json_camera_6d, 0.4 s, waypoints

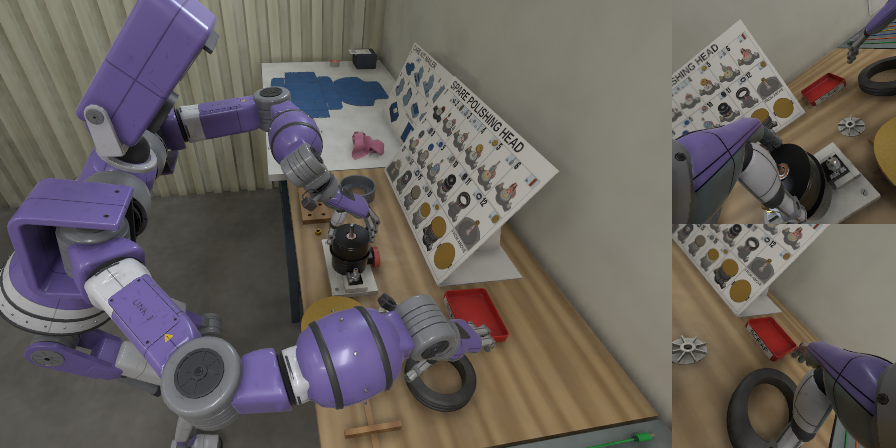R 198 251 705, -3 76 64, 87 -30 39, 96, tips 15 -34 108, 21 128 109, 4 129 110, -13 129 106. L 35 32 892, -2 76 65, -99 9 -14, 80, tips 15 0 126, 21 -95 126, 4 -96 126, -13 -95 122. Base. Camera 703, 3 -76 -65
{"right": {"position": [0.198, 0.251, 0.705], "rotation": [-0.498, -0.568, 0.655, 0.867, -0.304, 0.395], "gripper": 0.096, "thumb": [0.015, -0.034, 0.108], "index": [0.021, 0.128, 0.109], "middle": [0.004, 0.129, 0.110], "ring": [-0.013, 0.129, 0.106]}, "left": {"position": [0.035, 0.032, 0.892], "rotation": [0.164, 0.640, -0.750, -0.986, 0.087, -0.141], "gripper": 0.080, "thumb": [0.015, 0.000, 0.126], "index": [0.021, -0.095, 0.126], "middle": [0.004, -0.096, 0.126], "ring": [-0.013, -0.095, 0.122]}, "base": [0.000, 0.000, 0.000]}

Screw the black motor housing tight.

{"right": {"position": [0.198, 0.252, 0.705], "rotation": [-0.498, -0.569, 0.655, 0.867, -0.304, 0.395], "gripper": 0.096, "thumb": [0.015, -0.034, 0.107], "index": [0.021, 0.129, 0.109], "middle": [0.004, 0.129, 0.110], "ring": [-0.013, 0.129, 0.106]}, "left": {"position": [0.037, 0.033, 0.894], "rotation": [-0.137, 0.637, -0.759, -0.990, -0.111, 0.086], "gripper": 0.063, "thumb": [0.018, -0.045, 0.120], "index": [0.020, -0.068, 0.126], "middle": [0.004, -0.082, 0.124], "ring": [-0.013, -0.093, 0.122]}, "base": [0.000, 0.000, 0.000]}
